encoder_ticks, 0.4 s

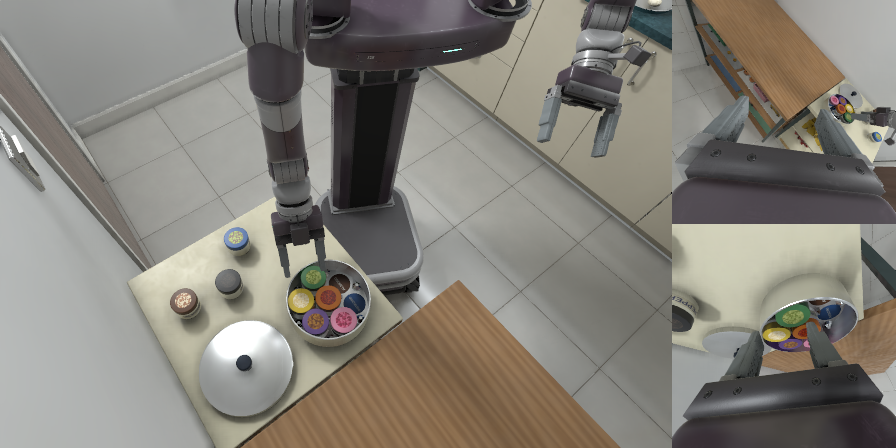R joints 18 48 41 93 -20 -32 -2, 459 -279 90, 50 2 -87, -6 100 0, 61. L joints 32 -6 61 117 -63 -54 -159, 404 216 317, 76 -37 -53, -32 -93 18, 94. Torso joints 906. Base. Camera 846 -286 889, -51 9 -86, 16 99 1
2257,2590,2512,3112,1820,1688,2028,61,2416,1975,2745,3381,1336,1433,237,94,906,0,0,2048

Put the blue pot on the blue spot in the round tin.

2290,2561,2552,3143,1984,1643,2029,63,2416,1975,2745,3381,1336,1433,237,94,906,0,0,2048
